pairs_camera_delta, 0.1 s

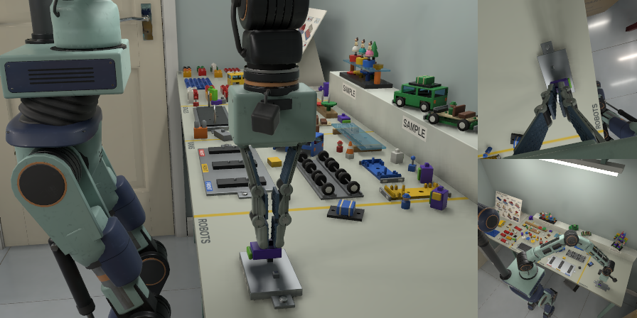R 39 90 664, 1 95 32, -99 5 -13, 6. Base. Camera 349, -1 -95 -32

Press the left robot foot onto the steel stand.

position x=+0 y=+5 z=+2 rotation rx=+0.0 ry=+0.0 rz=-0.1 grip=-6 | base forward=+0 left=+0 turn_left=+0.0
